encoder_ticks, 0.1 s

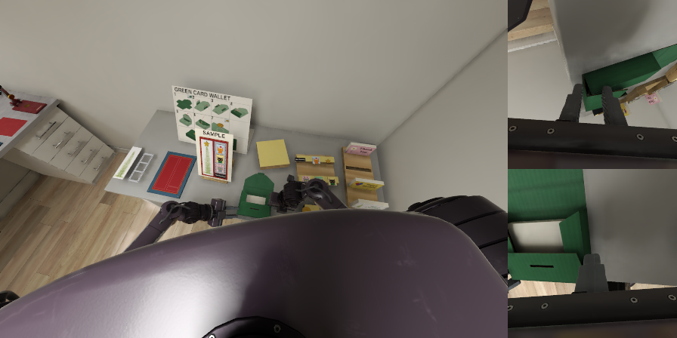R joints -18 25 -16 105 -54 -58 -82, 298 -152 63, 8 18 -98, -37 -91 -19, 0. L joints 1 28 -37 77 -52 -3 -43, 319 32 35, 1 -77 -64, 84 -34 42, 26. Torso joints 930. Base. Camera 116 -13 822, 46 -10 -88, -20 -98 0
1839,2335,1869,3240,1438,1383,1120,0,2063,2368,1630,2919,1453,2009,1562,26,930,0,0,2048

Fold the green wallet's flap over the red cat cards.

1786,2376,1846,3225,1554,1485,1048,0,2066,2367,1629,2917,1451,2007,1564,25,929,0,0,2048
